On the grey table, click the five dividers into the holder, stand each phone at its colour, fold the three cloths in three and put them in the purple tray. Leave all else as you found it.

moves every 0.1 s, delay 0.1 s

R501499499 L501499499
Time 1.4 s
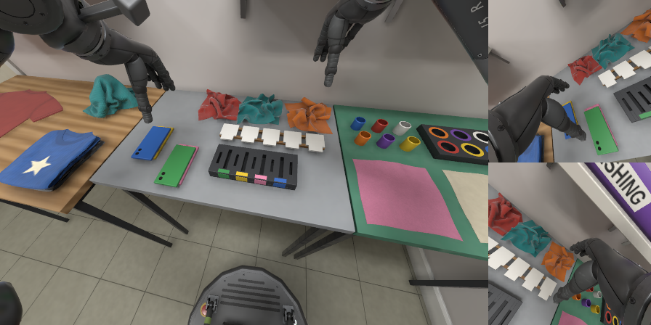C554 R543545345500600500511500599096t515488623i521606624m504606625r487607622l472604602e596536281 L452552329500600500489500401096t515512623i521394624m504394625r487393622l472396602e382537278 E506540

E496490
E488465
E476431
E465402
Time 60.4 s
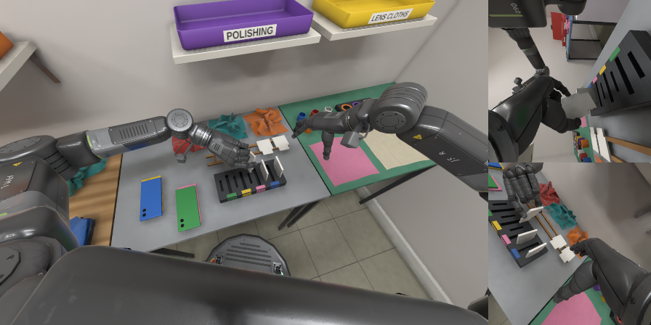C558 R550601327500600500434500575096t515488623i521606624m504606625r487607622l472604602e625569260 L502612321575559529453518586035t515488624i515421625m506455562r490458556l478458551e388576295 E508554

L499501487512510493500
L499502487512510494500e498505495
L499503488511509494500
L499506490509508495500
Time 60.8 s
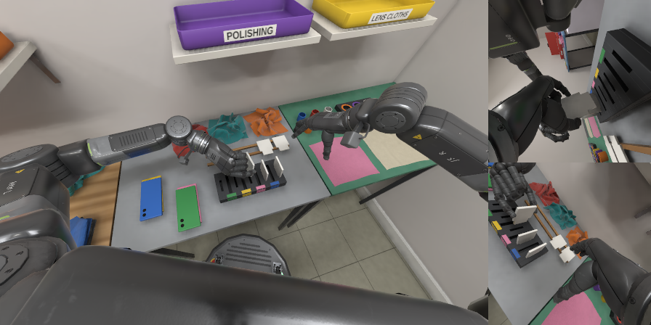C558 R550601327500600500434500575096t515488623i521606624m504606625r487607622l472604602e625569260 L502612316584546527467506594035t515488624i515421625m506455562r490458556l478458551e387579292 E508554

L499509493506505496500
L500510496503503498500e502512495
L500510498e503512496
L500506499
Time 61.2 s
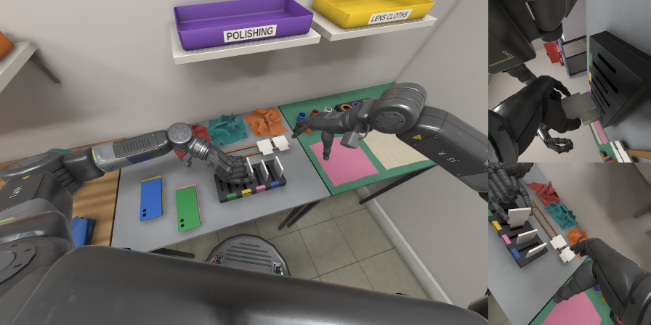C558 R550601327500600500434500575096t515488623i521606624m504606625r487607622l472604602e625570260 L502616314588542524473502596035t515488624i515421625m506455562r490458556l478458551e388582290 E508554

hold
L500499499501500500500
hold
hold
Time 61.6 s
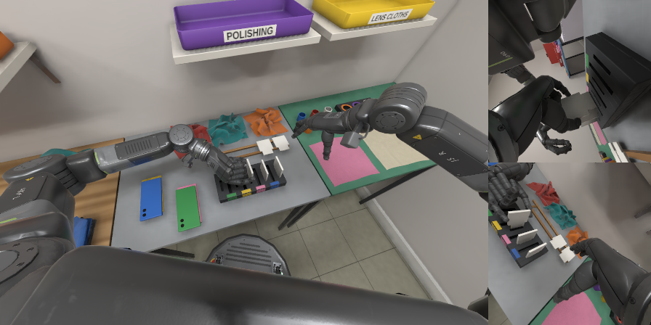C558 R550601327500600500434500575096t515488623i521606624m504606625r487607622l472604602e625569260 L502617314588542524473501596035t515488624i515421625m506455562r490458556l478458551e388584290 E508554

L500501499502500501500
L501502499503500501500
L501503499502500501500
L500503499
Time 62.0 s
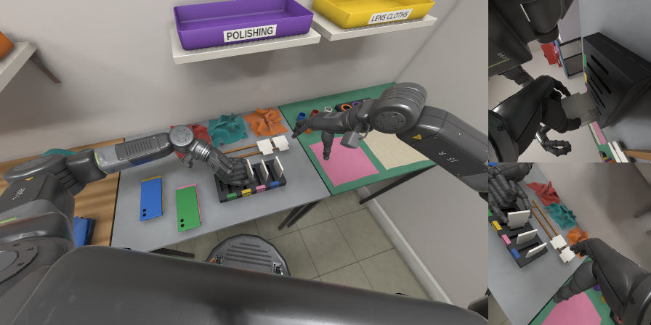C558 R550601327500600500434500575096t515488623i521606624m504606625r487607622l472604602e625569260 L502618314587542526473498596035t515488624i515421625m506455562r490458556l478458551e388584290 E508554

L499503499
L500502499
L500503499
L500504499
